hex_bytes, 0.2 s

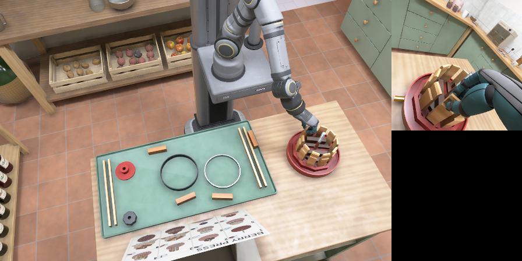R 359 990 599, 13 99 9, 74 -4 -67, 3, tips 12 33 105, 18 49 105, 3 49 105. Base. Camera 1128, -5 85 52, 100 5 0

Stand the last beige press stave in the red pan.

80880281F800800800FFF800800800800800800800800800800800800
